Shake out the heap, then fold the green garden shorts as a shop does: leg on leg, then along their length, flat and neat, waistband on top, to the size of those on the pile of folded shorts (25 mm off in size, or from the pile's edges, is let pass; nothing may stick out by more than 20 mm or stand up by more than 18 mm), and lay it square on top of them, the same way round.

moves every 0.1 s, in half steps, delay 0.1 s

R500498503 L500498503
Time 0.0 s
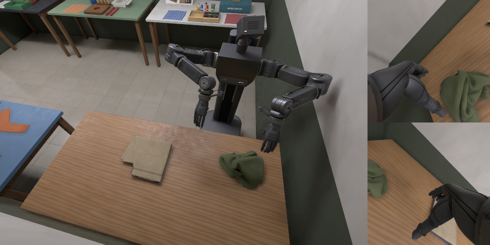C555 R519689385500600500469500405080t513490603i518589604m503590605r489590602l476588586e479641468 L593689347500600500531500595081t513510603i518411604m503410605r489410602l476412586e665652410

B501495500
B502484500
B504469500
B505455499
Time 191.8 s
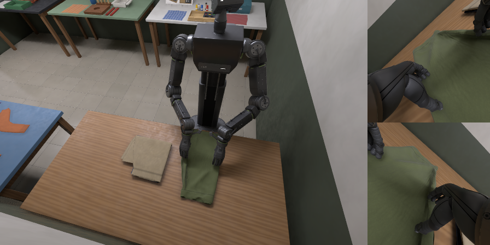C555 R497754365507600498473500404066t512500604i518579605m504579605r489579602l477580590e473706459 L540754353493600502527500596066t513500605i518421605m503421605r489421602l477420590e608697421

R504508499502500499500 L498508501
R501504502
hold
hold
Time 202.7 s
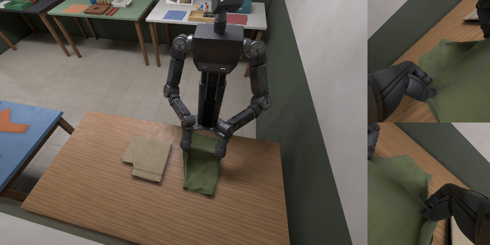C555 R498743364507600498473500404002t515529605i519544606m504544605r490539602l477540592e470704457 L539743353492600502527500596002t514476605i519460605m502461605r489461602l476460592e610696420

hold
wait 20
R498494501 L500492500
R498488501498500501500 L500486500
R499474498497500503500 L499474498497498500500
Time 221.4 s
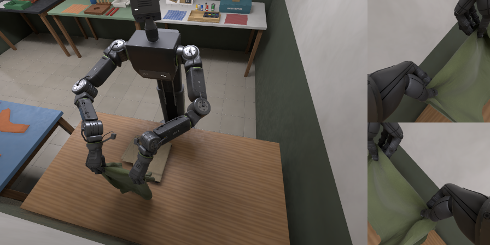C555 R399686312502598478501478402001t515529605i514544606m504543605r490538602l477540592e361653411 L440686302488598481548522585002t514475605i519459605m502461605r489461602l477460592e512661381

hold
hold
hold
hold
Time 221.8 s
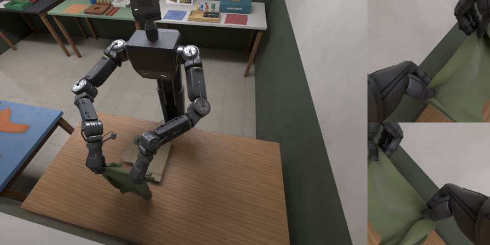C555 R399686312502598478501478402001t515529605i514544606m504543605r490538602l477540592e361653411 L440686302488598481548522585002t514475605i519459605m502461605r489461602l477460592e512661381

hold
hold
hold
hold
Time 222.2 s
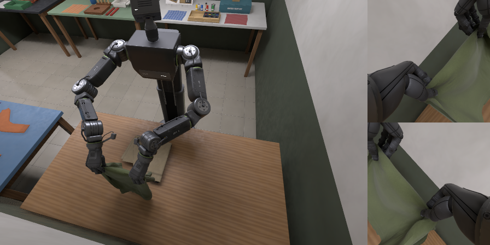C555 R399686312502598478501478402001t515529605i514544606m504543605r490538602l477540592e361653411 L440686302488598481548522585002t514475605i519459605m502461605r489461602l477460592e512661381

hold
hold
hold
hold
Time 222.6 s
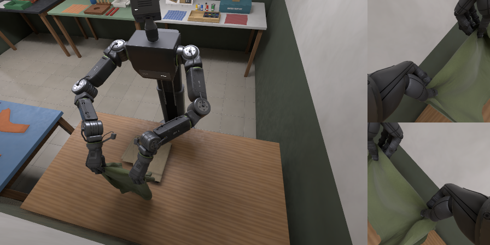C555 R399686312502598478501478402001t515529605i514544606m504543605r490538602l477540592e361653411 L440686302488598481548522585002t514475605i519459605m502461605r489461602l477460592e512661381

hold
hold
hold
hold
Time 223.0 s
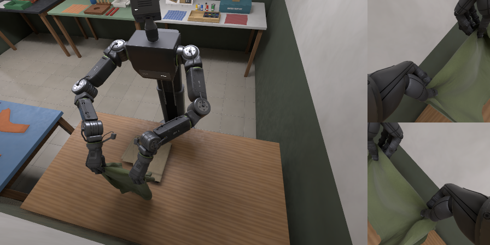C555 R399686312502598478501478402001t515529605i514544606m504543605r490538602l477540592e361653411 L440686302488598481548522585002t514475605i519459605m502461605r489461602l477460592e512661381

hold
hold
R498498494497498500500 L500498494498500501500
R495500483494498502500 L498500483496500501500
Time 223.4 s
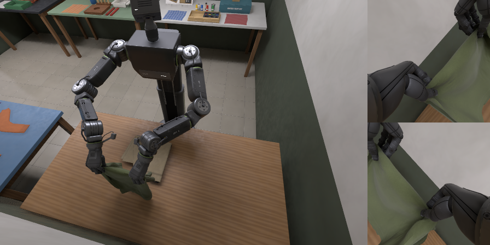C555 R399686312502598478501478402001t515529605i514544606m504543605r490538602l477540592e361653411 L440686302488598481548522585002t514475605i519459605m502461605r489461602l477460592e512661381

R491504463489500502500 L492504464490500504500
R488508447483500505500 L488508447483500505500
R484514437477500507500 L487514437478500506500
R484518437473500508500 L487518434474500507500
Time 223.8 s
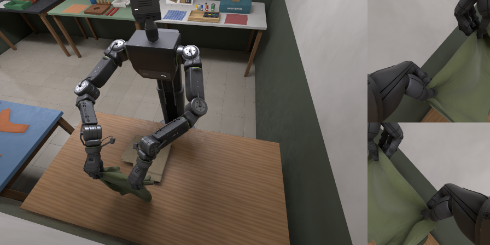C555 R397687305500596472502472404001t515529605i514544606m504543605r490538602l477540592e364654410 L439687295486596476548528583002t514475605i519459605m502461605r489461602l477460592e508660380

R487522445470500508500 L489522445471500507500
R490524461471500507500 L493524461471502507500
R495530483476500505500 L497530484476502505500
R500532503481500506500 L503534503480500504500
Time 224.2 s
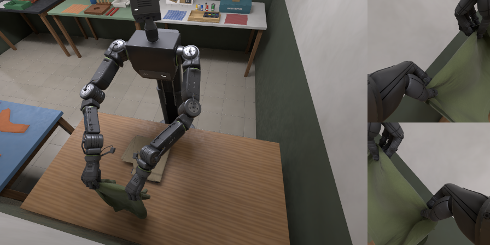C555 R395691295497590457504457410001t515530605i514544606m504543605r490538602l477540592e371657407 L437691285482591462547542578002t514475605i519459605m502461605r489461602l477460592e500661380

R506542522487500503500 L506542522487500503500
R509548537491500502500 L509548537491500502500m502507497
R509552550493500501500 L512554550493500501500
R512554559494500502500 L513556560493500501500
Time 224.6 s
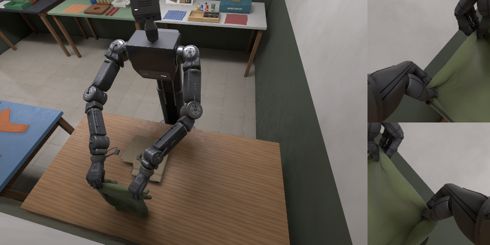C555 R396699298495587451505451413001t515530605i514544606m504543605r490538602l477540592e370664410 L437699287481587455546548574002t514475605i519459605m502461606r489461602l477460592e502668383

R514554565494500502500 L515554566494500502500
R515550569494500502500e477552544 L515550569494500502500
R515542569493500501500e476546545 L517542568494500502500
R514534568 L517534568494500502500
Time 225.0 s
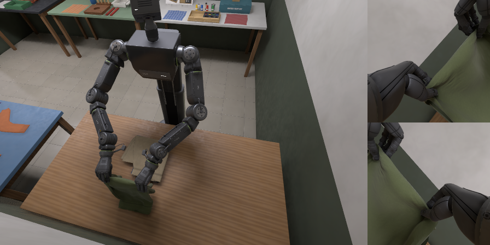C555 R398709310493585447505448415001t515530605i514544606m504543605r490538602l477540592e364676420 L440709299480585451545552572002t514475605i519459605m502461606r489461602l477460592e511683392

R515526566494500500500 L517524568494500502500
R514520568494500502500 L517518568493500501500
R517514571493500501500 L517516571493500501500
R516512573494500502500 L517514571493502501500
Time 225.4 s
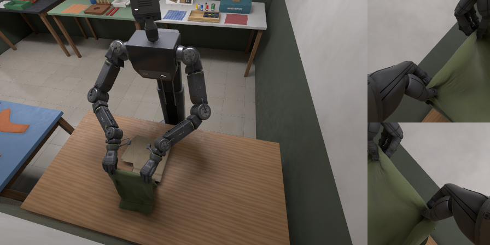C555 R400712319493583445506445417001t515530605i514544606m504543605r490538602l477540592e361681426 L442712309479583448545555571002t514475605i519459605m502461606r489461602l477460592e516689398

R516512573493500501500 L518512572494500502500
R516514573493500501500 L518512572494500502500
R515516572491500502500e487526546 L517514571494500502500
R515518569 L517518571493500501500
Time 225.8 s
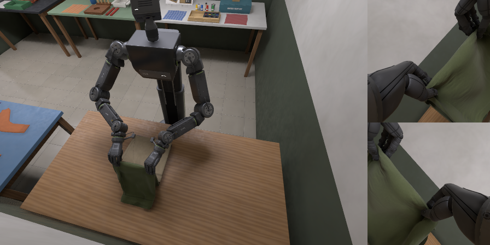C555 R403715333492580441506441419001t515530605i514544606m504543605r490538602l477540592e358688437 L445715322478581445544558568002t514475605i519459605m502461606r489461602l477460592e523698410

R515520569493500504500 L517520568493500501500
R515520566493500501500 L517522568491500502500e523526560
R514520562493500501500 L514520562e520522557
R512518556493500501500 L512518556494500502500e516518552
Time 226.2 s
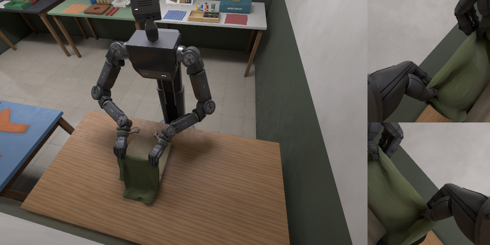C555 R406719344492578438507438422001t515530605i514544606m504543605r490538602l477540592e356692445 L448719333478578442543562566002t514475605i519459605m502461606r489461602l477460592e527702421

R508514543 L510514542496500501500
R507510529 L508510530
R503504516498500501500 L505504517497500500500
hold
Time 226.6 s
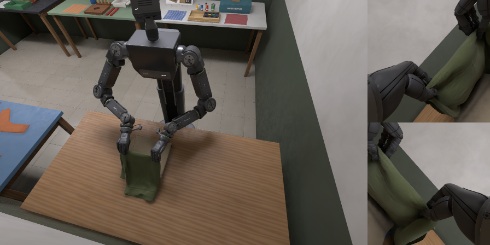C555 R407721349491576436507437423001t515530605i514544606m504543605r490538602l477540592e356693449 L449721338477577440543563565002t514475605i519459605m502461606r489461602l477460592e528704426

hold
L501498502
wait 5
R501498507 L501498507
R503500513 L503498513
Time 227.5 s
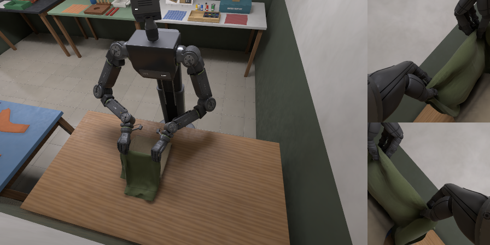C555 R407721349491576436508436423001t515530605i514544606m504543605r490538602l477540592e356694449 L449721339477576440543563564002t514475605i519459605m502461606r489461602l477460592e528705427

R504500523 L507500523
R508500533497500500500 L509500532498502501500
R509500540 L510502542497502500500
R511502546 L511502546496500501500
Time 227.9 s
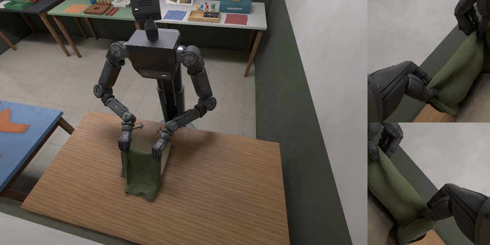C555 R408721354491576435507436424001t515530605i514544606m504543605r490538602l477540592e356695452 L450721343477576439543564564002t514475605i519459605m502461606r489461602l477460592e530705431

R510502547497502500500e493504525 L511502549
R511502549496502501500 L511502546496500501500
R508502546 L510502545
R510502542 L511502540
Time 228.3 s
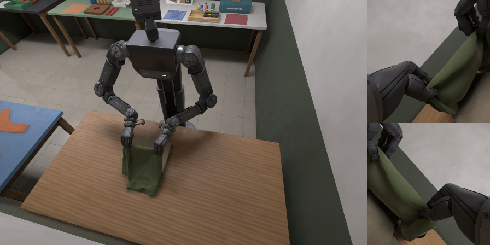C555 R410722362490575434507434425001t515530605i514544606m504543605r490538602l477540592e355696457 L452722351476575438543565562002t514475605i519459605m502461606r489461602l477460592e532707438

R508502533 L509500532498500501500
R505500524 L507500523
hold
hold
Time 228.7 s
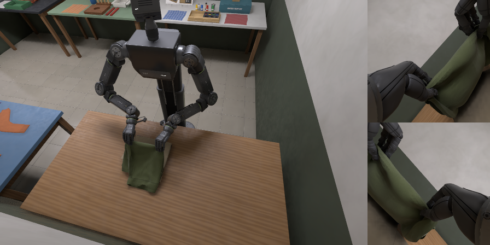C555 R411722366490574434507434425001t515530605i514544606m504543605r490538602l477540592e354696460 L453722355476574437543566562002t514475605i519459605m502461606r489461602l477460592e533707443

hold
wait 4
R500500506 L502500506
R501504510 L504504510
R503510519 L505510517
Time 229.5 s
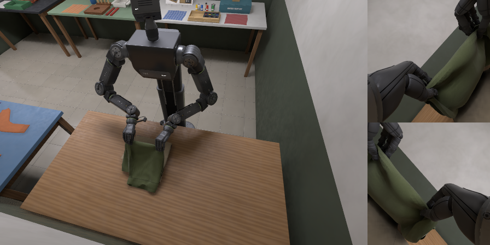C555 R411722366490574434507434425001t515530605i514544606m504543605r490538602l477540592e354696460 L453722355476574437543566562002t514475605i519459605m502461606r489461602l477460592e533707444

R504514523498500501500 L504514523
R505520530 L505520530
R503524534 L506524534499500498500
R505528536 L506528537
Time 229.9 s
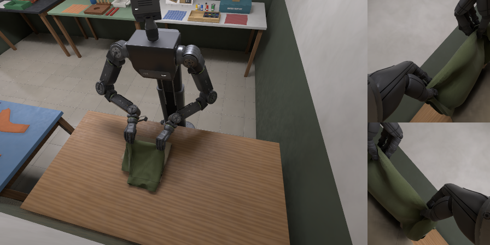C555 R412725370490574434507434425001t515530605i514544606m504543605r490538602l477540592e355697463 L453725359476574437543566562002t514475605i519459605m502461606r489461602l477460592e533708449

R506528537 L506528537e496504544
R508528536 L508530536e494502545
R508530536 L508530536e491502545
R506530534 L509530535e487502549
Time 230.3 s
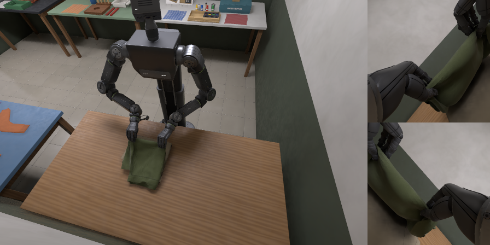C555 R413730376490574433508434425001t515530605i514544606m504543605r490538602l477540592e356698468 L454730365477574437543566562002t514475605i519459605m502461606r489461602l477460592e531709457

R506532534 L509532535500498500500e484502551
R505532533499502498500 L508532533
R506534532 L508534533
R506534532e506506513 L508532530500498503500
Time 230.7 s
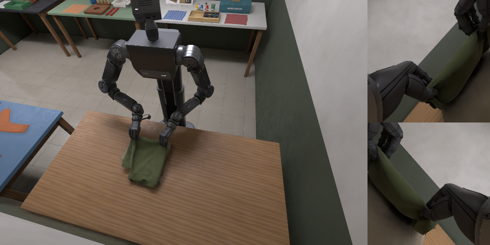C555 R414736381490574433507434425001t515530605i514544606m504543605r490538602l477540592e357700471 L456736370477574437542566562002t514475605i519459605m502461606r489461602l477460592e528709466

R508534533 L508532530
R506534532500502497500 L508534530
R508534530 L508534530501498502500
R508532527 L507532529
